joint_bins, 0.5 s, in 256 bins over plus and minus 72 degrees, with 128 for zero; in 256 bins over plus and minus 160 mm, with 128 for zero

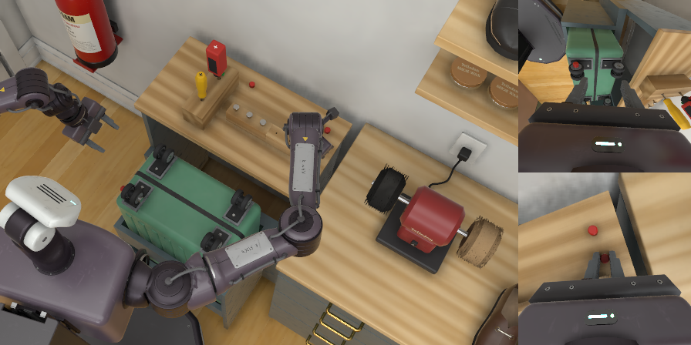R joints 88 51 -98 67 -63 -16 -46, 658 -433 878, 38 -22 -90, -50 -86 0, 17. L joints 88 56 -80 117 -74 9 47, 457 116 973, 11 -41 -91, 95 -22 22, 62. Torso joints 690. Base. Camera -173 -445 2448, 40 9 -91, 28 -96 3

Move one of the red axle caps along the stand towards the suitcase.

131 129 129 130 124 128 129 0 128 128 128 128 128 128 128 143 128 128 128 128
